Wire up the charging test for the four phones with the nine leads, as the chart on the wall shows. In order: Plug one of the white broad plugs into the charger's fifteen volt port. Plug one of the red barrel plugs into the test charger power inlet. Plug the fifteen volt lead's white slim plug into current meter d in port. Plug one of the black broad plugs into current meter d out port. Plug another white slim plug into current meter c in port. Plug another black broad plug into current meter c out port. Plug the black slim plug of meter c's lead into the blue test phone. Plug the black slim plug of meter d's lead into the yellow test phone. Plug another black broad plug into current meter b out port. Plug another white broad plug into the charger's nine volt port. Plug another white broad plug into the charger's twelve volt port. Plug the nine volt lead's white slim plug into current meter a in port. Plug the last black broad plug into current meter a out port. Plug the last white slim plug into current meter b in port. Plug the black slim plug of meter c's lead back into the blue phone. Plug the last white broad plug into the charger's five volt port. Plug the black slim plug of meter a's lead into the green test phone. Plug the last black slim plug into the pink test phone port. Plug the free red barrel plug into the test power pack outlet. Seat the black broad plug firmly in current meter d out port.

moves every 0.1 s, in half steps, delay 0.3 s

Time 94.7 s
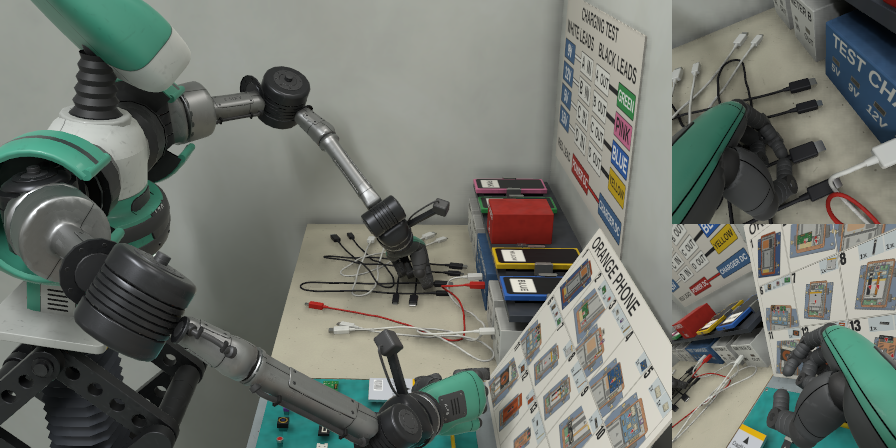C521 R535657498497536593599489508006t517531606i518562608m506543574r490540566l479539560e447596437 L542682618536592487488491401000t518460606i519447607m506456563r490459557l478459552e472593652

L497494500500498500500t501491495i502508496
Lr499499499l500500499
hold
Li496506496m500500501r500499500l501501501
hold
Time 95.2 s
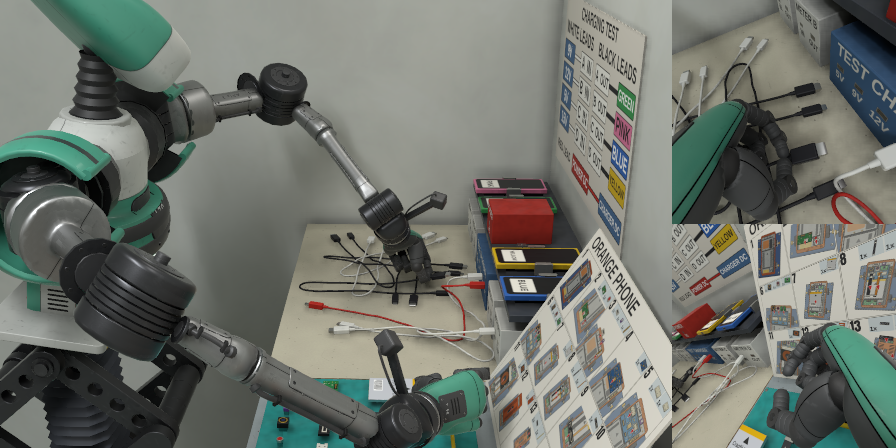C521 R535657498497536593599489508006t517531606i518562608m506543574r490540566l479539560e447596437 L541679618536592488489491401000t518461606i523447607m506455562r490458556l478457551e471592653

L498478496
L499450492t503495498i500504498m500501501r500500501
L499432467t503496498m500501503r500501503l500501502
L495432435500498500500m500501504l500501503e518470473
L496450407500496500500m500500504r500501503e537474445
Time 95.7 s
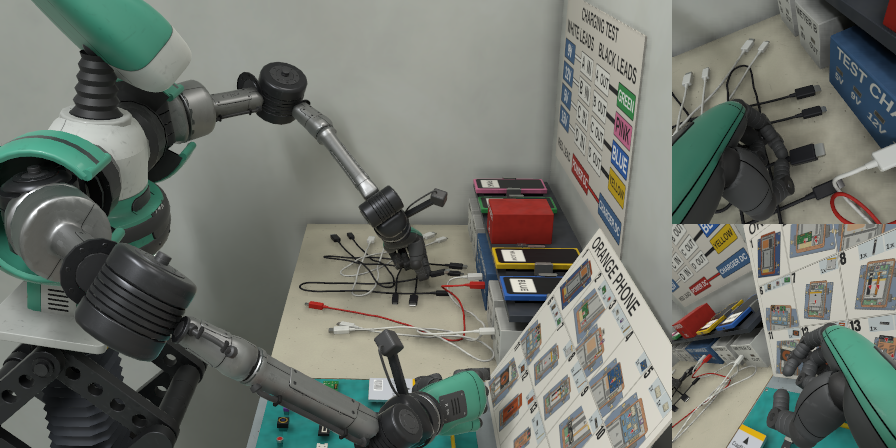C521 R535657498497536593599489508006t517531606i518562608m506543574r490540566l479539560e447596437 L541676618536592488489491401000t515460606i519447607m506455563r490457556l478458551e471591653

L497476390t502495497m500500503l501501502
L497494384500496500500t502494497i500505497
L494498384500496500500m500500499
L494498384499496502500t503493496i501506496m500500499l500499500
L494500384499496502500t503492496i502507496
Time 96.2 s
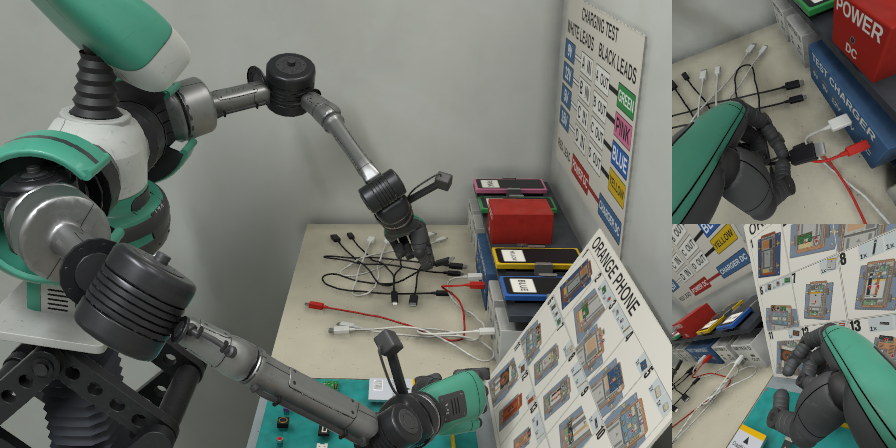C521 R535657498497536593599489508006t517531606i518562608m506543574r490540566l479539560e447596437 L540664597537592488491491401000t516460606i519447608m506456568r490458560l479460554e477585644

L494502384500496500500r500500499l500499499
L497504384t503491495i501508495m500500499
L506516392498498499500i500509495
L518532402498496499500t502490494i500509494
L522540424t503489494i502510494
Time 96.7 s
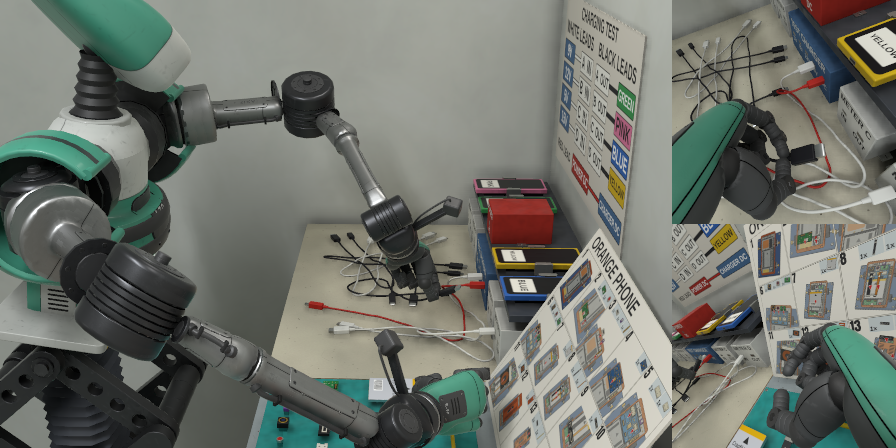C521 R535657498497536593599489508006t517531606i518562608m506543574r490540566l479539560e447596437 L539664566537593490495492400000t517460606i521447608m506456567r490458560l479459554e486589619

L523538449t503489493i501511493m500500501
L518524476t503488493
Li500512493
L502500501498500499500t503487492i501512492m500500499
Lt503489493i501511493m500500498r499499498l500500499
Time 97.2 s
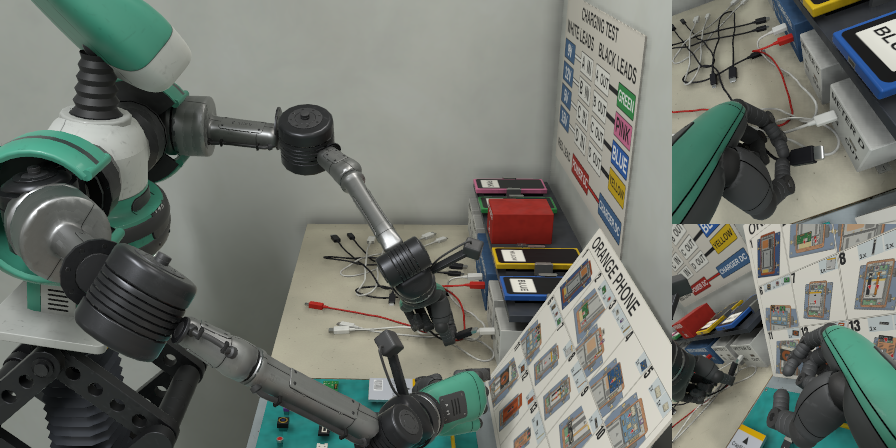C521 R535657497497536593599489508006t517531606i518562608m506543574r490540566l479539560e447596437 L544672545537593491497492400000t516460606i521447608m506456567r490458559l479459554e486598593

Lt503490494i501509494m500500497l500499498
Li501509495r500499498
Lt504491495m500499498
Lt504490494i502509494r500500499l500500499
L479498503500502500500
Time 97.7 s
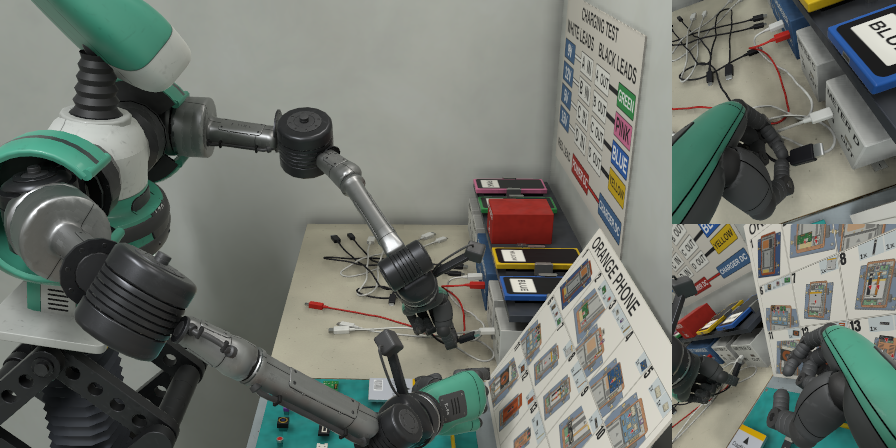C521 R535657498497536593599489508006t517531606i518562608m506543574r490540566l479539560e447596437 L544673545537592491497491400000t515460606i519447608m506456565r490457558l478459552e485599592

L451494505500506500500
L443482512500518500500i502510494
L452470519500530500500t504487493i502512493e508468567
L458468525502538501500t504487492i502512492e504468572
L462476523502542501500t505486492i503513492
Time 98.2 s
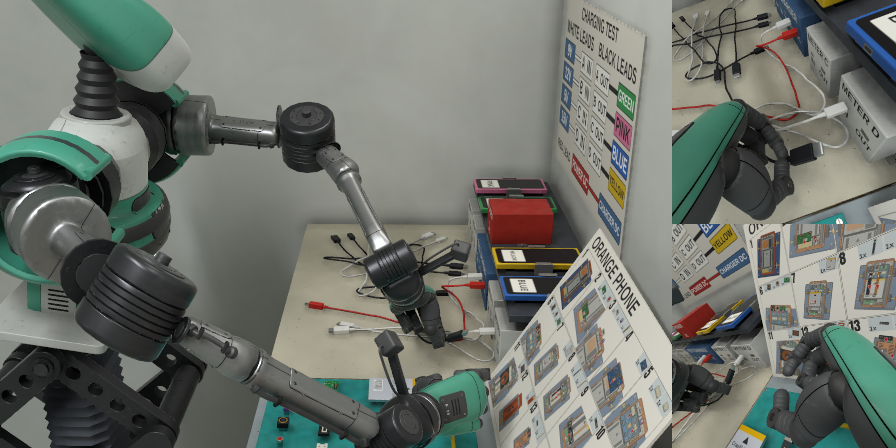C521 R535657498497536593599489508006t517531606i518562608m506543574r490540566l479539560e447596437 L538672546537592489493491401000t515460606i519447608m506455563r490457556l478458551e486598595

L470512517500534500500t504485491i502513491m500500501
L478552510500520500500t504485490i502514490r500500501l501500501
L485566505502510501500t505484490
L492554503t504487492i502512492m500500499r500499500l501500500
L496538502500502500500t504489494i502510494r500499499l500500499
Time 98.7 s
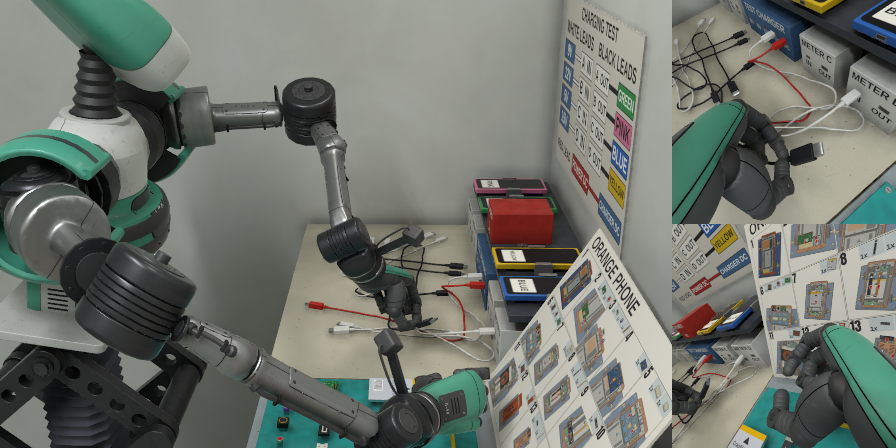C521 R535657498497536593599489508006t517531606i518562608m506543574r490540566l479539560e447596437 L527670550532592478463491408000t515460607i519447608m506455564r490457556l478458551e487591612

L496528502
L497518500
hold
Lt504488493i502511493
Lt504486491i503513491
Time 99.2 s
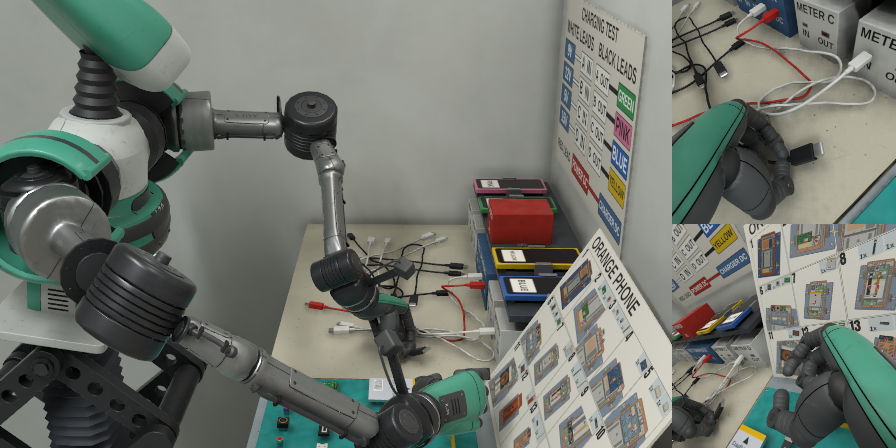C521 R535657498497536593599489508006t517531606i518562608m506543574r490540566l479539560e447596437 L525682551531592477459491409000t515460607i519447608m506455563r490457556l478458551e487597612

Lt505483489i504515489
L500500500t505482488i503516488
hold
hold
hold
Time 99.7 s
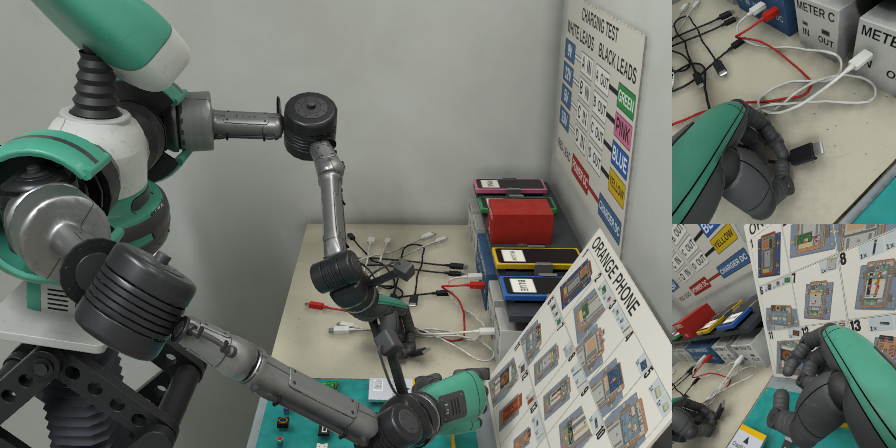C521 R535657498497536593599489508006t517531606i518562608m506543574r490540566l479539560e447596437 L525682551531592477459491409000t515460607i519447608m506455563r490457556l478458551e487597611

hold
hold
hold
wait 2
Lt505485490i503513490m500500501
Lt503496496i500502496m500502503r500501502l501502502
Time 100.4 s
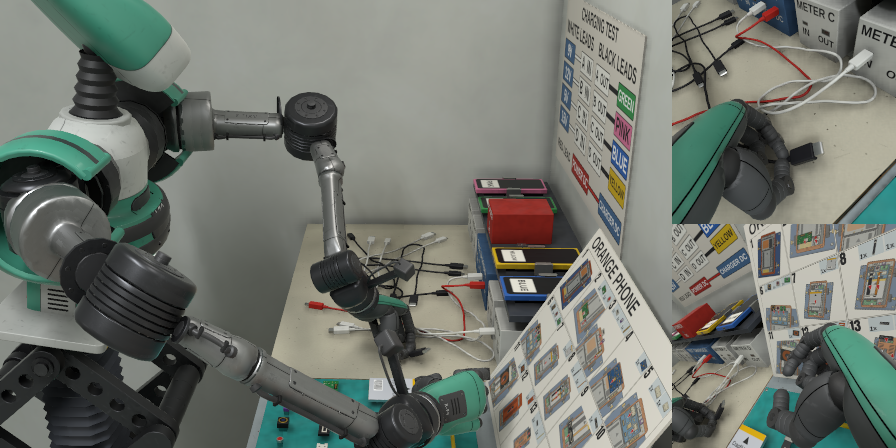C521 R535657498497536593599489508006t517531606i518562608m506543574r490540566l479539560e447596437 L525682551531592477460491409000t515460607i519447608m506455563r490457556l478458551e487597611

Lt502510500i499488499m500503507r500501505l500501504
Lt502514501i498483500m500501510r500502505l500502505
L500498500t501515500i498482501l500501504
Lt500510502i498490501r500500502l500500502
Lt500504500m500499502r500500502l501500502
Li499498500r500500502
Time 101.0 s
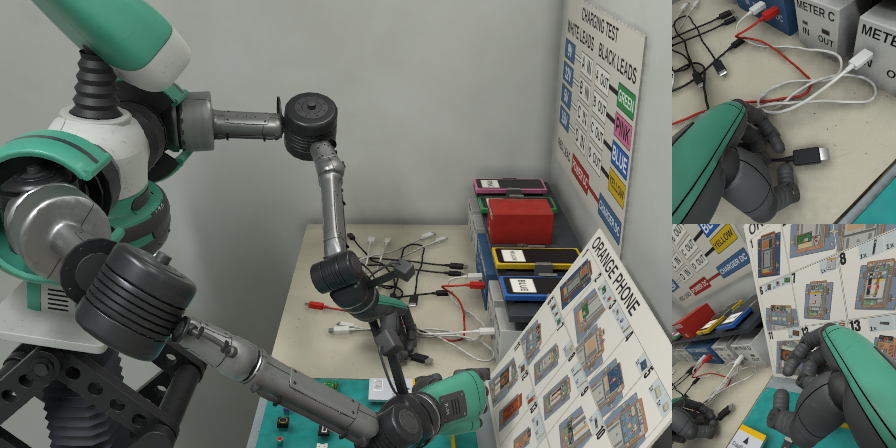C521 R535657498497536593599489508006t517531606i518562608m506543574r490540566l479539560e447596437 L525682551531592477460491409008t517470607i518436607m506458571r490458561l478460555e487597611

Lr500500502
Li500499501r500500502l500500502
L500490500
L500470500500502500500i500500501r500501501
L502456501i500501500r500501501
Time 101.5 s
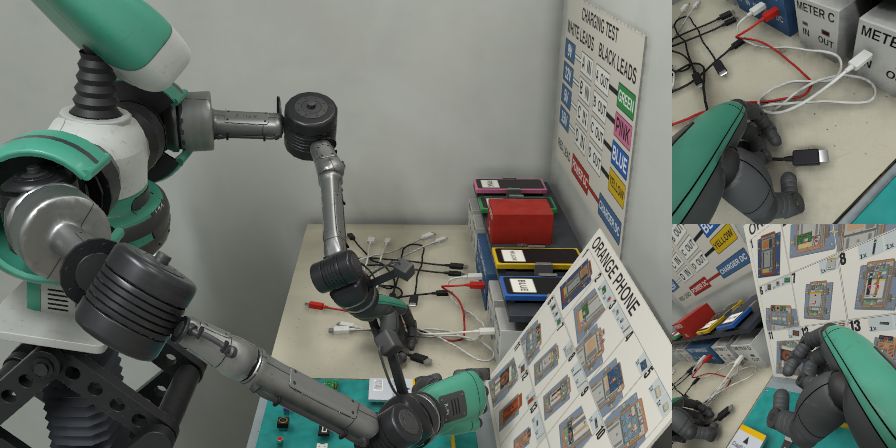C521 R535657498497536593599489508006t517531606i518562608m506543574r490540566l479539560e447596437 L525682551531592477460491409018t517476607i517429607m506456574r490459564l479461558e487597611

L500456503i500502500
L499468502
hold
hold
hold
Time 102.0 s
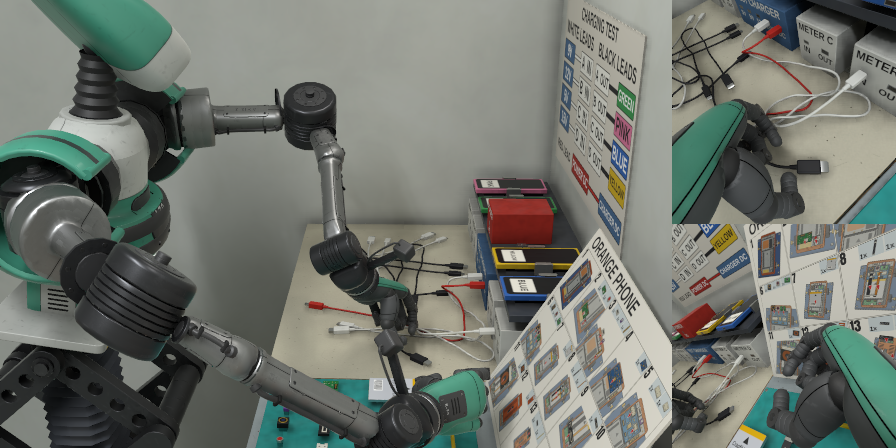C521 R535657498497536593599489508006t517531606i518562608m506543574r490540566l479539560e447596437 L526673551531592477459491409018t517476607i517430608m506456574r490460566l478461559e487593614

L493516502t501496500i501505500
L486530504
L489524504t500496500i500505500
L496508502i500504500
Lt500498500
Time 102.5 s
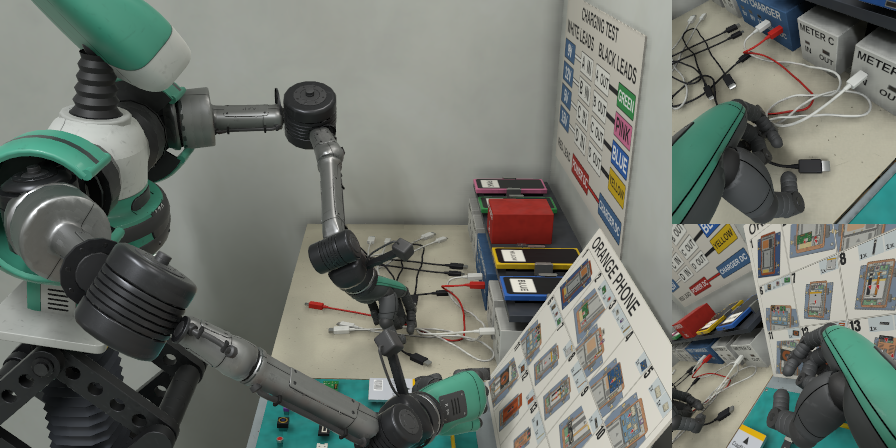C521 R535657498497536593599489508006t517531606i518562608m506543574r490540566l479539560e447596437 L525675552531592477459491409015t517474607i517433608m506456574r490460566l478461559e487593614

Lt500498500
L500500500500502500500t500499500
L500500503500512500500t500499499i501503499m500500499
L503498505500524500500t500499500i500500499m500501500
L506498508500536500500m499500500
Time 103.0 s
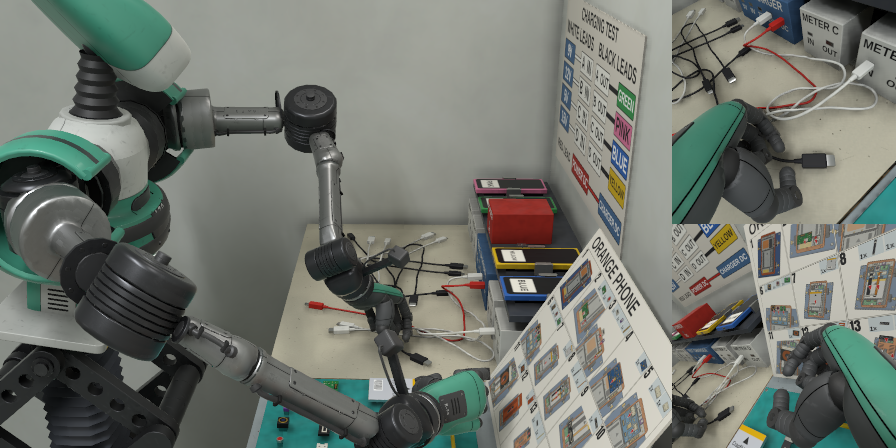C521 R535657498497536593599489508006t517531606i518562608m506543574r490540566l479539560e447596437 L524677552531592477459491409008t518470607i518437608m506456574r490460566l478461559e487594614

L505500507500540500500t500499500m500500501
L505500507500534500500
L503498505500526500500
L502498504500514500500
hold
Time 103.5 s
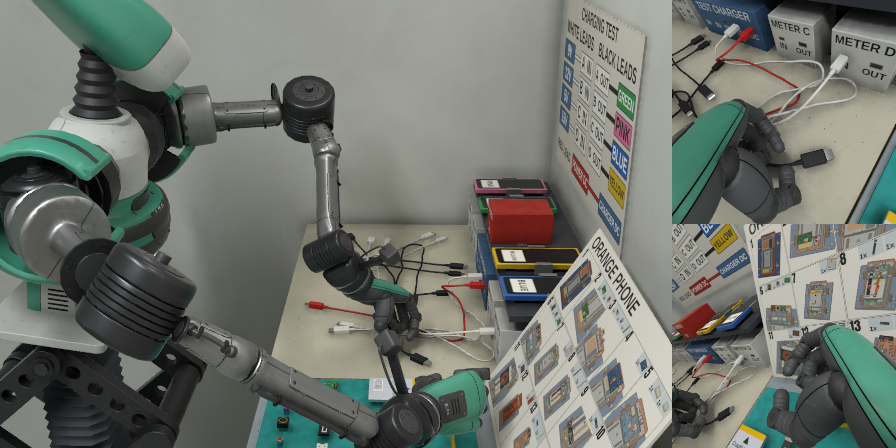C521 R535657498497536593599489508006t517531606i518562608m506543574r490540566l479539560e447596437 L524677553524592470436491424006t517469606i518437607m506456574r490460566l478461559e486592620

hold
L505510494
L512520489498500499500
L509524489
L503520497
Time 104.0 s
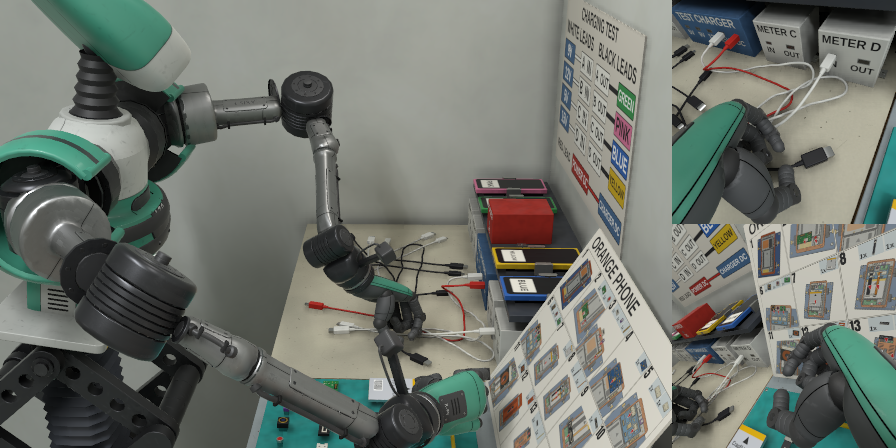C521 R535657498497536593599489508006t517531606i518562608m506543574r490540566l479539560e447596437 L525677553521592468429491430006t517468606i518437607m506456575r490460566l478461559e485590624

L500514500
L500510500
Li500500501
hold
hold
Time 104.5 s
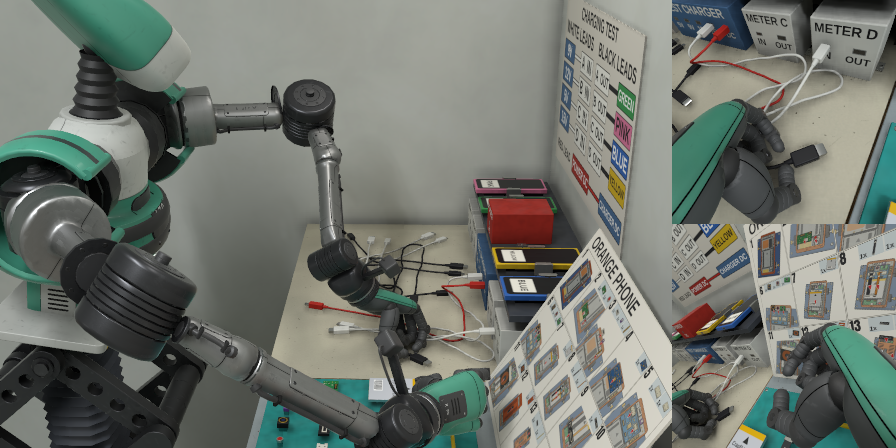C521 R535657498497536593599489508006t517531606i518562608m506543574r490540566l479539560e447596437 L526682552521592467429491430006t517468606i518438607m506456575r490460566l478461559e486594621

Lt500495500i500503501
hold
Li500504501
Li500504501
Lt500499500
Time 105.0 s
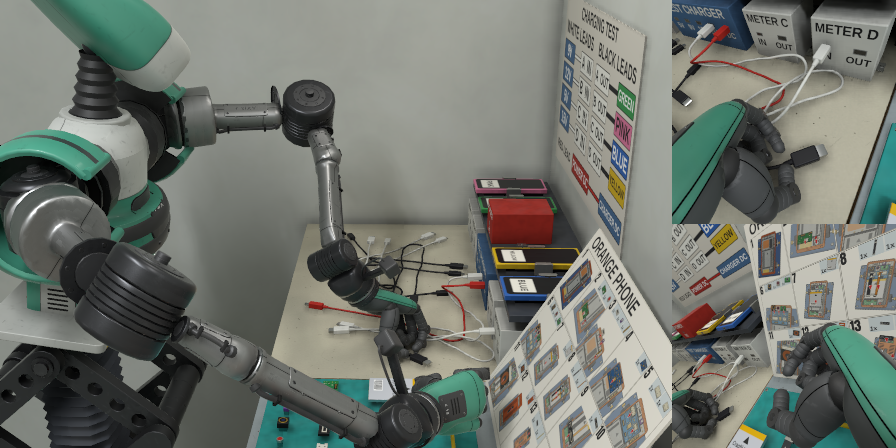C521 R535657498497536593599489508006t517531606i518562608m506543574r490540566l479539560e447596437 L527682552522592468429492430003t517466606i518439607m506456575r490460566l478461559e486594621

Lt500499500i500504501
Lt500498500i500504501
Lt500497500i500504501
Lt500496500i500504500
Lt500497498i500503499m500500499
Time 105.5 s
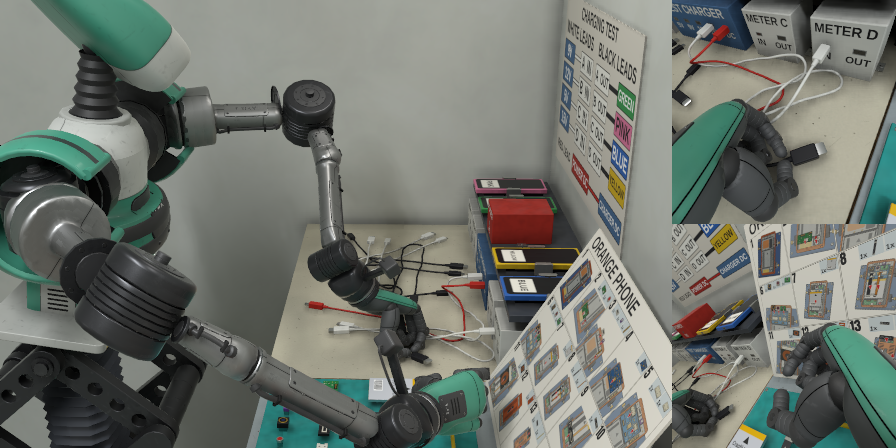C521 R535657498497536593599489508006t517531606i518562608m506543574r490540566l479539560e447596437 L527682552522592467429492430000t517463606i519445607m506456575r490460566l478461559e486594621

Lt501489493i502510494m500500497r500500498l501500498
L497506500t503482487i504517488r500500497
Lt503480486i504519486m500500497l501500497
Lm500500497r500500497
Lm500500497r500500497l501500498
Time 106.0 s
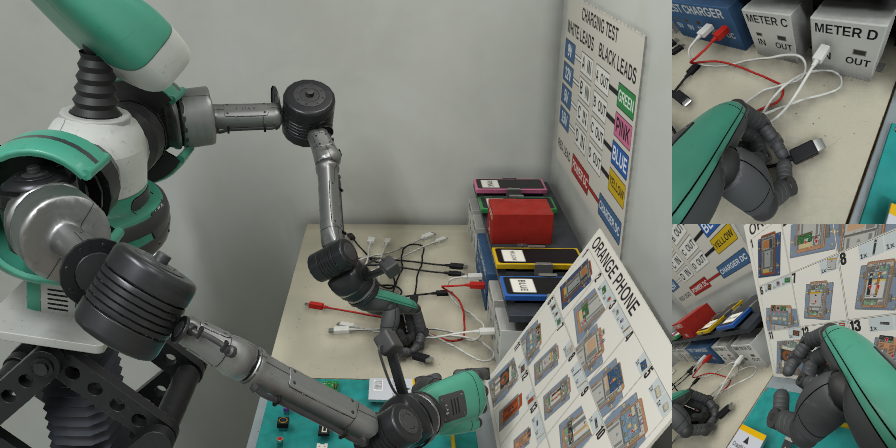C521 R535657498497536593599489508006t517531606i518562608m506543574r490540566l479539560e447596437 L527682552521592467429492430000t518462606i519447608m507456573r490460565l479461559e486594621

Lm500500497l500500498
Lm500500497r500500497l500500498
hold
Lm500500497r500499497l500499498
L498488499
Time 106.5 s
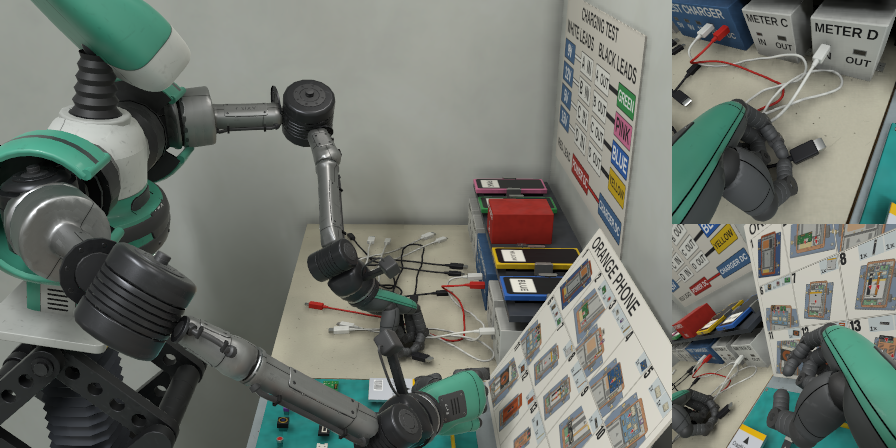C521 R535657498497536593599489508006t517531606i518562608m506543574r490540566l479539560e447596437 L527682552522592467429492430000t518461606i519447608m507456568r490460561l479461555e486594621

L498456499500498503500m500500497l500499498
L507424495499486502500t503481487i504518487r499499498l500499498
L515412489500468500500t502484490i503515490m500499498
L523430483502450501500t503482488i504517488l500499499
L532466478502438501500t503480487i504519486m500499499r500498499
L541502474502432501500t503479486i505520484
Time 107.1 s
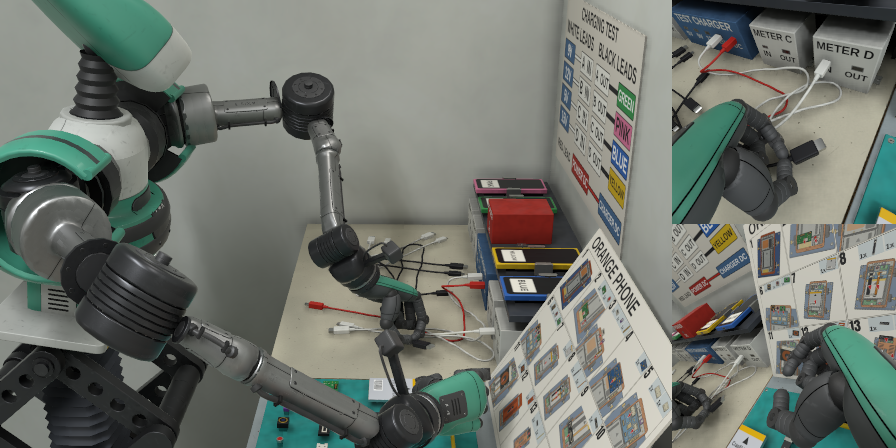C521 R535657498497536593599489508006t517531606i518562608m506543574r490540566l479539560e447596437 L527674551522592468432491427000t518461607i519447608m507456564r490459557l478459552e485590622

L549524473502432501500
L549536479500444500500
L543542487498466499500
L531534495498484499500
hold
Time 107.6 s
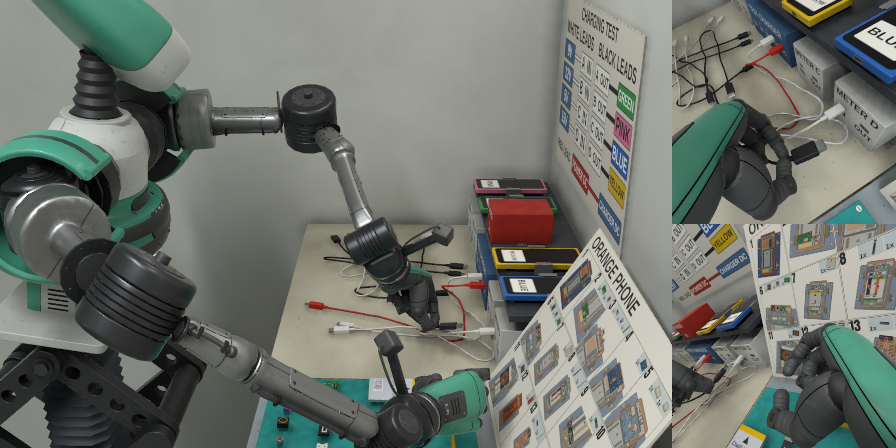C521 R535657498497536593599489508006t517531606i518562608m506543574r490540566l479539560e447596437 L537667546534593485481492402000t517461606i519447609m507455563r490457556l478458551e487594602

L504502501t504481487i505520484
Lt503485491i504516489m500500499l500500499
L500500500501500498500t502490494i503512492m500499499r500500499l500499499
hold
hold
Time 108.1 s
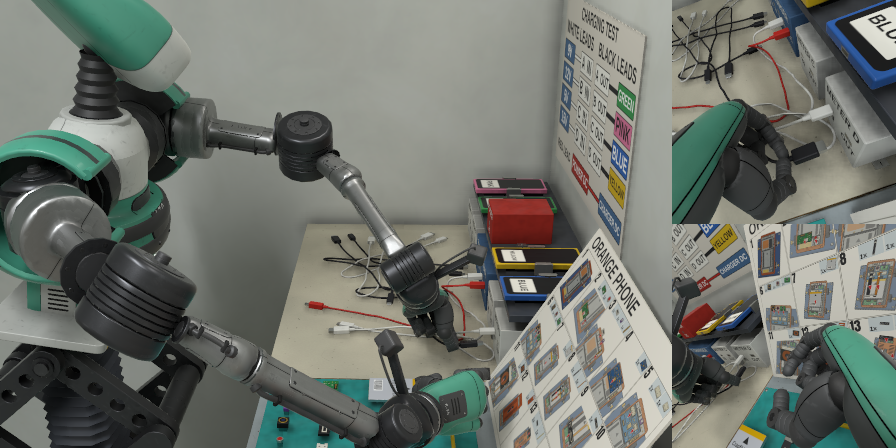C521 R535657498497536593599489508006t517531606i518562608m506543574r490540566l479539560e447596437 L544674545536593491497491400000t517460606i519446610m507455563r490457556l478458551e485601591

Lm500500501r500500501l501500501
L504498498503500500500
L512496495507500501500e492514475
L519496493510498501500e487520463
L520496496507498501500e489520467
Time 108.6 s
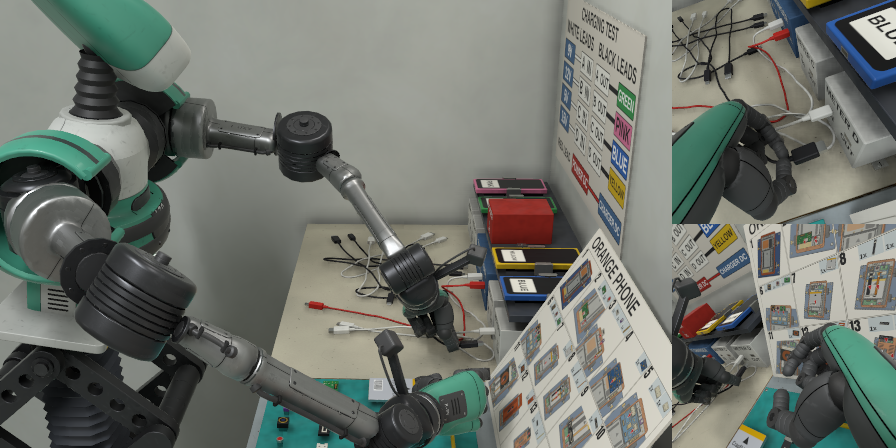C521 R535657498497536593599489508006t517531606i518562608m506543574r490540566l479539560e447596437 L544674545537593491497492400000t517461607i519447610m507454562r490457555l478457550e485601591

L515496497506500500500e491514477
L511498499e493512486
L508500499e495510493
L506500500e497508497
L504500498e497508497
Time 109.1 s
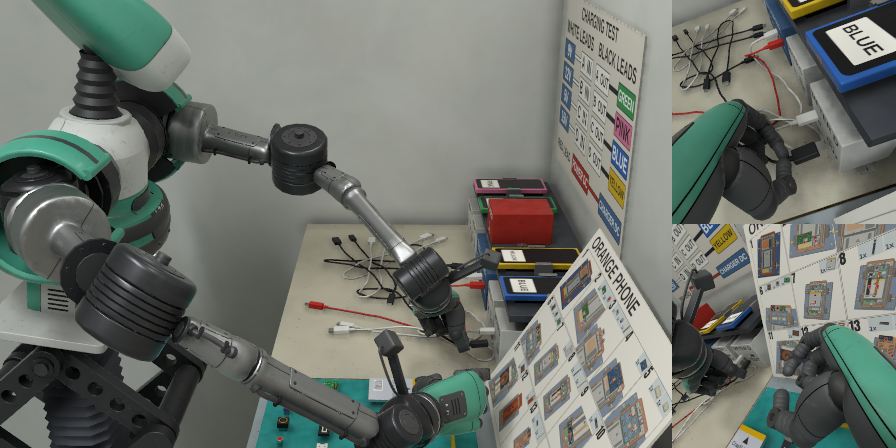C521 R535657497497536593599489508006t517531606i518562608m506543574r490540566l479539560e447596437 L549673544536593497498498400000t517461607i519447610m507454562r490457556l478458551e482604584

L506500500e497508497
L507498501e497508495
L507498501t502488493e497508495
L507498501t502486492i503514490l500501500
Lt503484490i504516488
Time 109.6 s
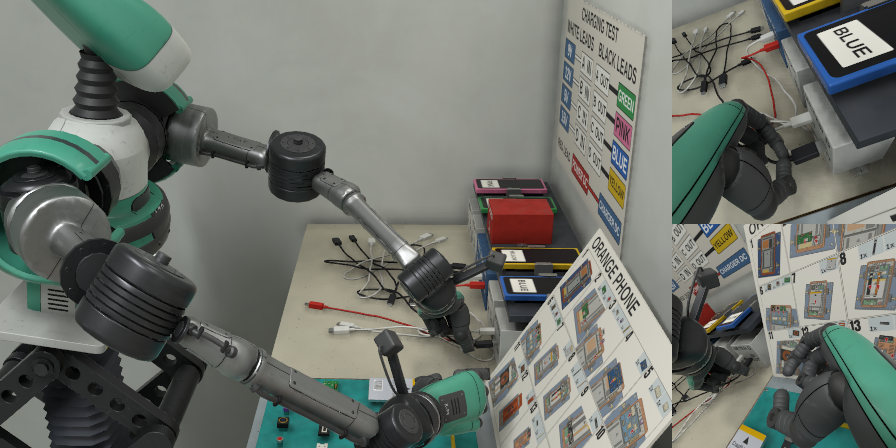C521 R535657498497536593599489508006t517531606i518562608m506543574r490540566l479539560e447596437 L550673544536593498498498400000t517461607i519446610m507454562r490457556l478458551e481607582

Lt503483488i504518486
Lt504481487i505520485
Lt504479485i505521483
L507498501
L511496502500498500500
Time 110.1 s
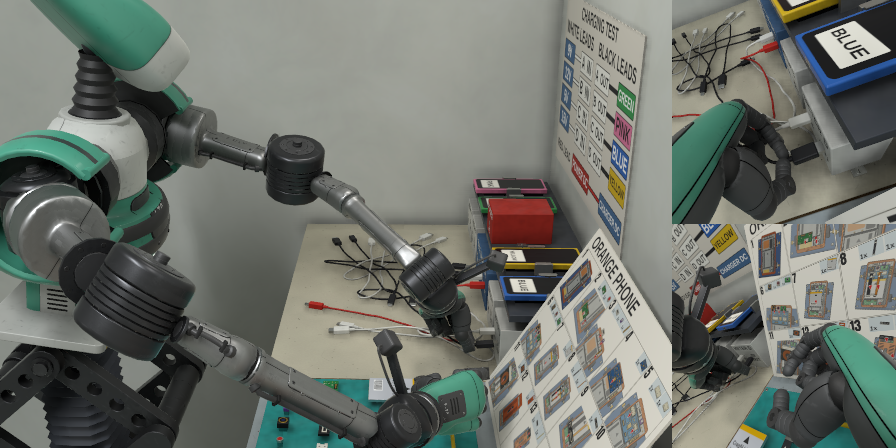C521 R535657498497536593599489508006t517531606i518562608m506543574r490540566l479539560e447596437 L551673544536593498498498400000t516460607i519446610m507454562r490457556l478458551e481608582

L514496502
L517496502e493508489
L519498503e492510488
L521500503e492504482
hold
L517500502
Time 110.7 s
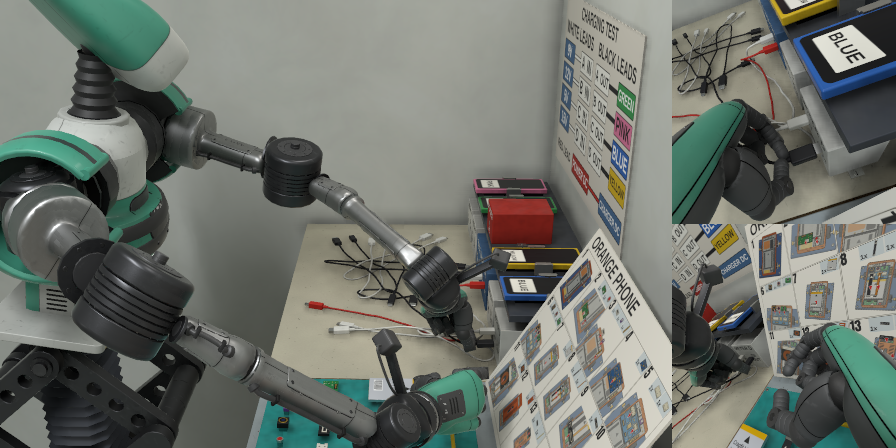C521 R534657498497536593599489508006t517531606i518562608m506543574r490540566l479539560e447596437 L551672543536593498499498400000t514460606i519446610m507454563r490457556l478458551e480609580

L507500501
L497500503498500499500
L493500502
Lt506481487i505520483
L494500500t506480487i505521483
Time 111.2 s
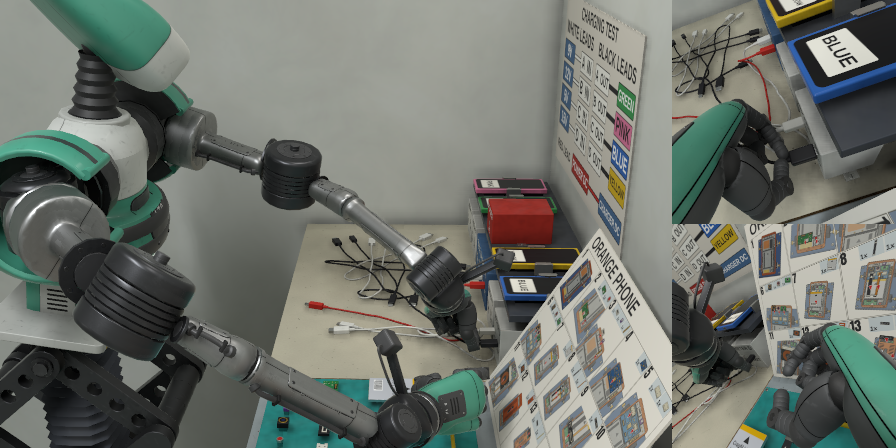C521 R535657498497536593599489508006t517531606i518562608m506543574r490540566l479539560e447596437 L553672544536593498499498400000t514460606i519446610m507454563r490457556l478458551e480609579

Lt506479486i505521482
hold
L498498499500500500500
hold
L497498500
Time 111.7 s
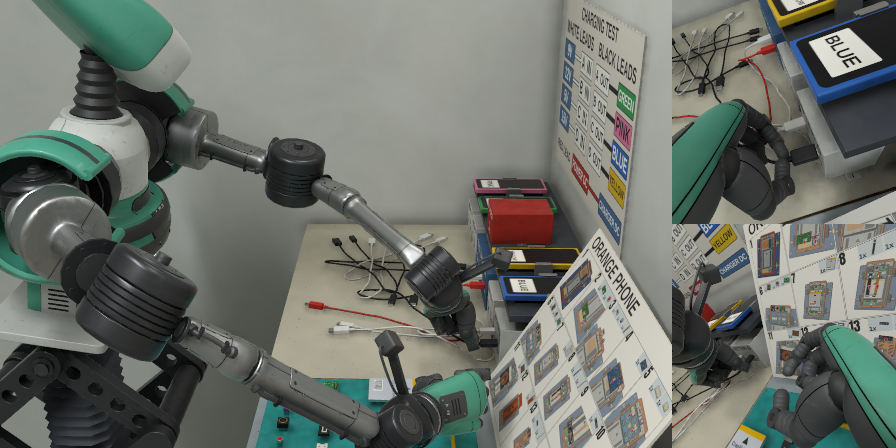C521 R535657497497536593599489508006t517531606i518562608m506543574r490540566l479539560e447596437 L553672544537593498499498400000t516460606i519446610m507454563r490457556l478458551e481609581

hold
L500498500
hold
hold
hold
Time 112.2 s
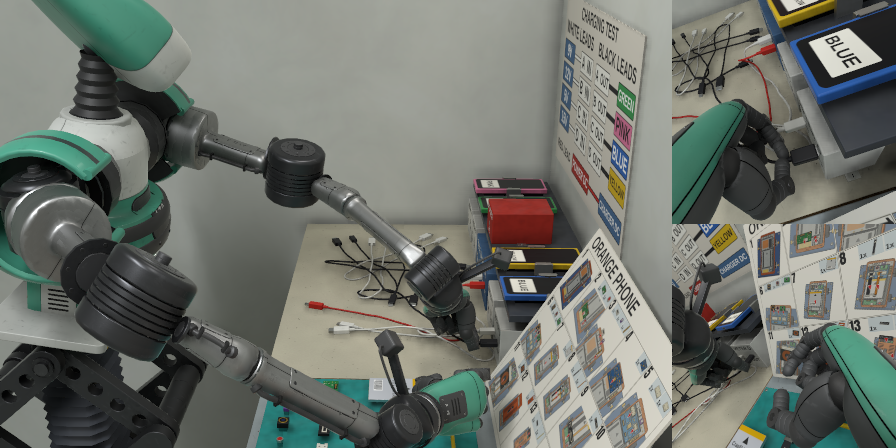C521 R535657498497536593599489508006t517531606i518562608m506543574r490540566l479539560e447596437 L553672544537593498499498400000t515460606i519446610m507454563r490457556l478458551e480609581

Lt505480486i505521483m500501500
Lt504487492i503513489m500501503r500501502l501501501
Lt503500499i501500495m500502507r500502505l501502505
Lt502509501i499491498m500501507r500502506l500501506
Lt502512502i499489498m500500506l500501504
Li498490500m499500506
Lt500505500i499496500r500500502l500500502
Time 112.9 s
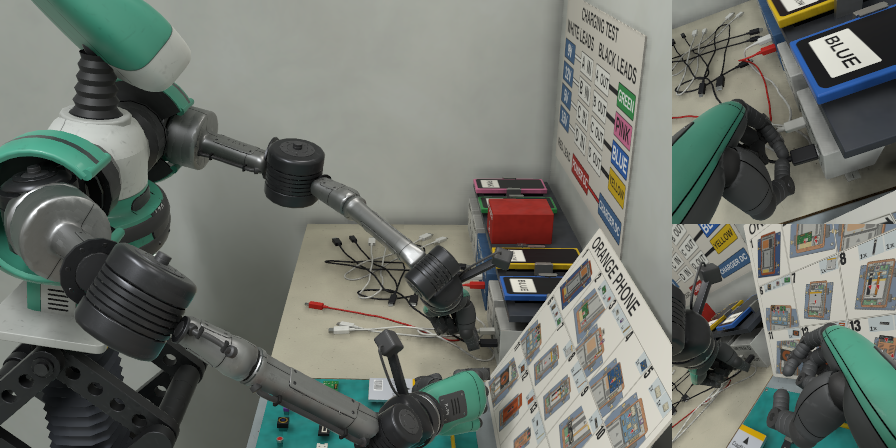C521 R535657498497536593599489508006t517531606i518562608m506543574r490540566l479539560e447596437 L553672544537593498499498400000t516460606i519446609m507456565r490458558l478460552e480609581

Lt500500499
Lm500500501r500500502
Li500501500r500500502l501500501
L493496499
L473474501
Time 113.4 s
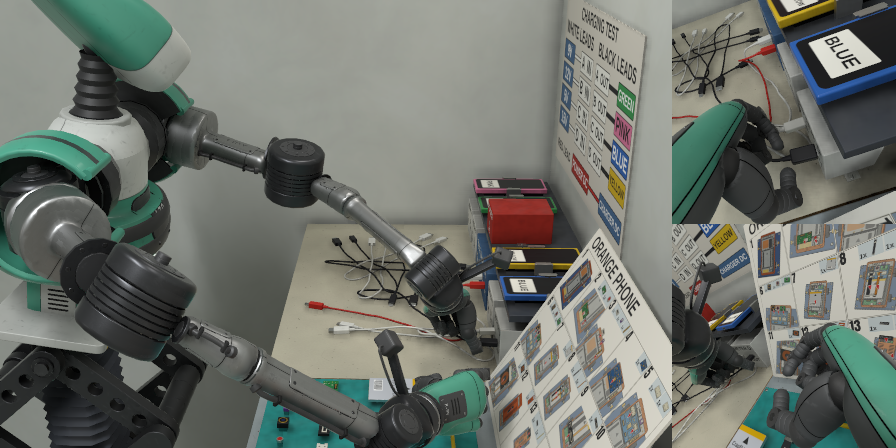C521 R535657498497536593599489508006t517531606i518562608m506543574r490540566l479539560e447596437 L553672544537593498499498400010t518471607i517435608m506457574r490459564l478460558e480609581

L452456507499494502500r500501501l500501501
L437460515499474502500
L432476521500452500500
L442490524500438500500e498496490
L457496526499430502500e498478477
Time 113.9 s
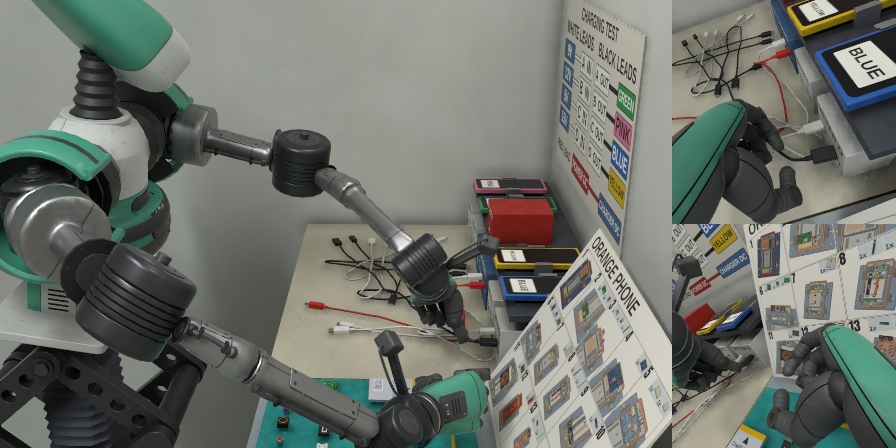C521 R535657498497536593599489508006t517531606i518562608m506543574r490540566l479539560e447596437 L546666545537593499503497400009t518470607i518435608m506457574r490460566l479461559e483607587

L465496525499426502500e498466472
L467496527500426500500e498470477
L467494527498426499500e499478492
L467496527498426499500e502486504
L467498530500426500500e504492520
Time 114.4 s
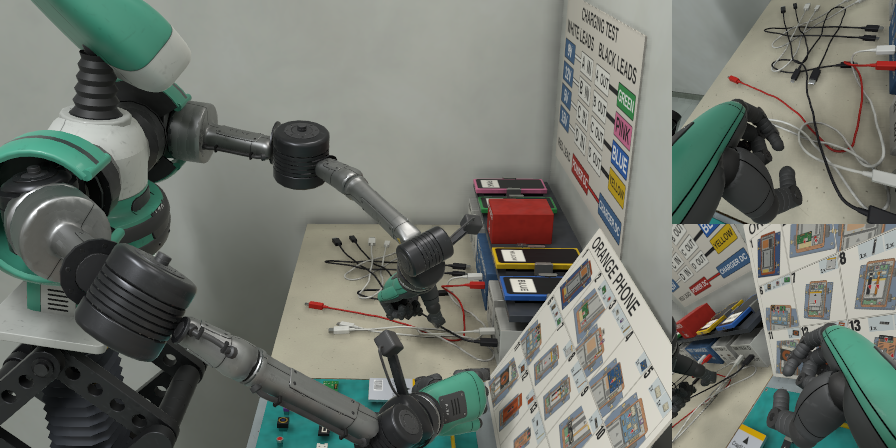C521 R535658498497536593599489508006t517531606i518562608m506543574r490540566l479539560e447596437 L533664552532593519558496419009t518470607i518435608m506457574r490460566l478461560e483603586

L467498530500428500500
L468498528500428500500
L467500530498426499500
L467498532498426499500
L469498534501426498500
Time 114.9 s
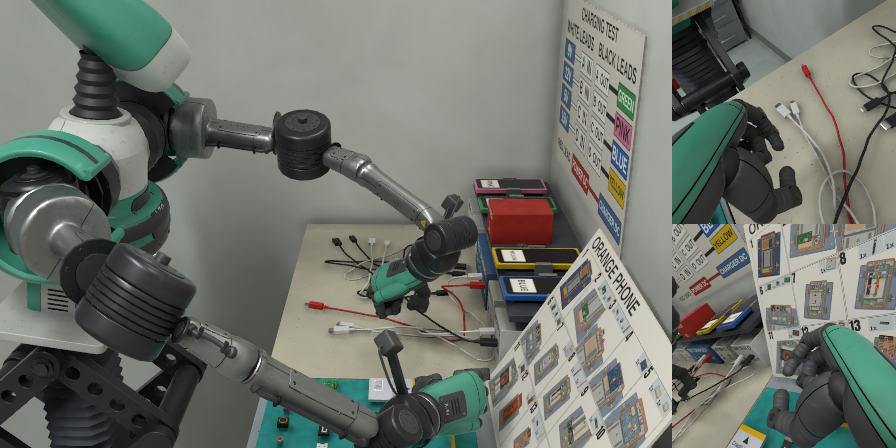C521 R535657498497536593599489508006t517531606i518562608m506543574r490540566l479539560e447596437 L523664560515593534596495472009t518470607i518435608m506457574r490460566l478461560e485599589

L468504531501426498500
L468514531500426500500
L467536532500426500500
L471554531500430500500
L475556526500444500500
